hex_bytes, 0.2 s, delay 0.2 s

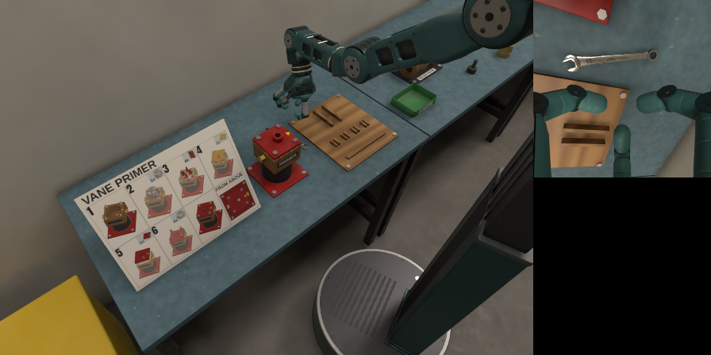R 70 832 943, -16 98 14, -42 -19 89, 34, tips 0 -26 136, 22 13 136, -22 13 136. Base. Camera 950, -2 78 62, 100 2 0

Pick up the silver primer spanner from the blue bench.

7F380182B7F97CC9CBC48800800800800800800800800800800800800
